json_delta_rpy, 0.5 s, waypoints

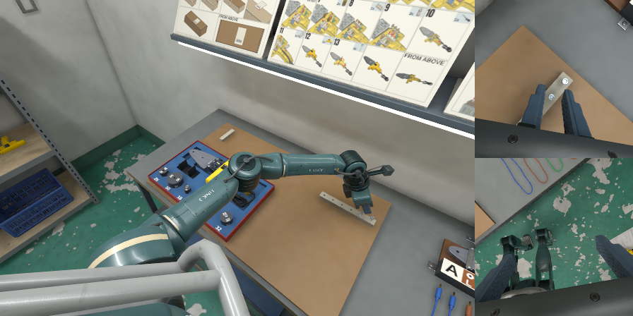R 382 -292 1159, 0 0 -100, 0 -100 0, 110. L 704 167 881, 37 -29 -88, -62 -79 0, 24. Base. Camera 152 -43 1561, 30 64 -71, 89 -46 -4

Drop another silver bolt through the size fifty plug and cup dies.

{"right": {"position": {"x": 0.0, "y": 0.0, "z": -0.1}}, "left": {"position": {"x": -0.7, "y": -0.1, "z": -26.7}}, "base": {"forward": 0.0, "left": -0.1, "turn_left": 0.0}}
